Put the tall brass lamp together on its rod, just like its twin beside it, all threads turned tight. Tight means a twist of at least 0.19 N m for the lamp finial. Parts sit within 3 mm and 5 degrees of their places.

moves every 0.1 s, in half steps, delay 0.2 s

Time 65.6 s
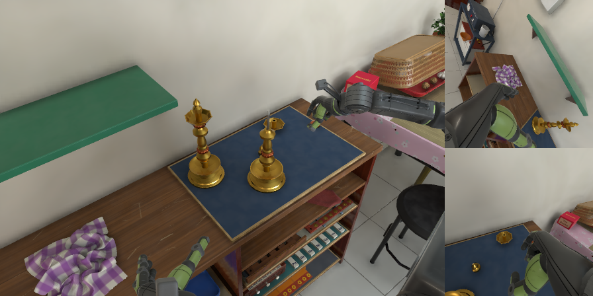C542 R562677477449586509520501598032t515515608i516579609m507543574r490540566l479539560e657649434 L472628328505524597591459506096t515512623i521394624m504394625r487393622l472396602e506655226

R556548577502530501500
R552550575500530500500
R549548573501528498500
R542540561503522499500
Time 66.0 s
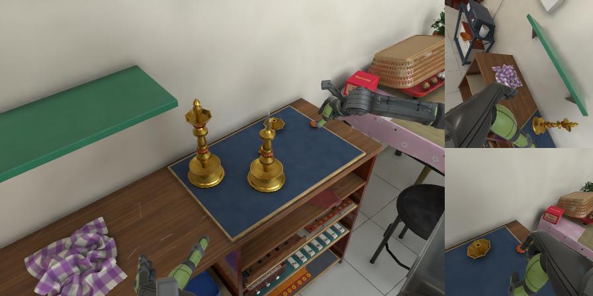C542 R574688494451585520540501592032t515514608i516579609m507543574r490540566l479539560e658651433 L472628328505524597591459506096t515512623i521394624m504394625r487393622l472396602e506655226

R531530545502516501500
R519516523502510501500
hold
hold
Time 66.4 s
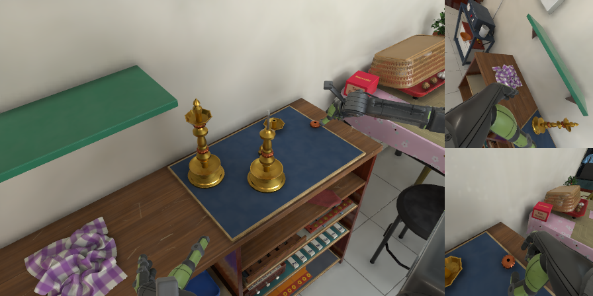C542 R582696507455585527553501585032t515514608i516579609m507543574r490540566l479539560e657654433 L472628329505524597591459506096t515512623i521394624m504394625r487393622l472396602e506655226

hold
hold
hold
hold
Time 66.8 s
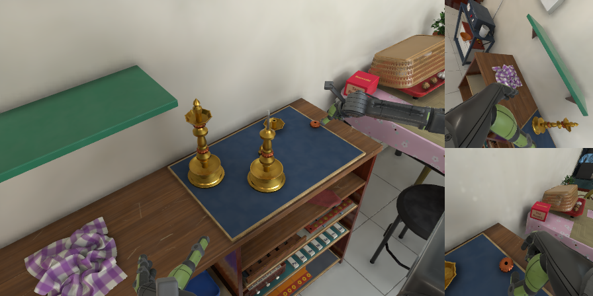C542 R582696507455585528553500585032t515514608i516579609m507543574r490540566l479539560e657654433 L472628329505524597591459506096t515512623i521394624m504394625r487393622l472396602e506655226

R498498499
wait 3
R487526506
R473556514498500499500
R468562518
